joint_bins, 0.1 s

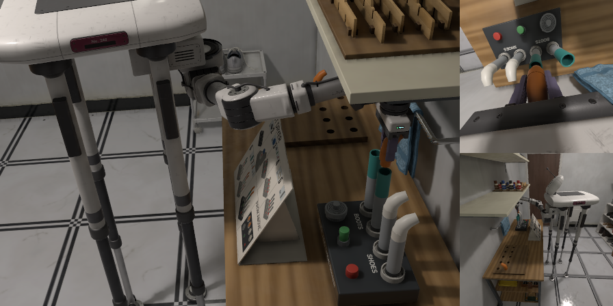R joints 89 104 -80 74 101 -104 -1, 616 -453 324, 0 1 -100, 19 98 1, 34. Torso joints 667. Base. Camera 47 -1393 1091, 15 80 -58, 97 -23 -7

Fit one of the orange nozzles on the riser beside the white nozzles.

128 128 128 128 128 128 128 55 128 128 128 128
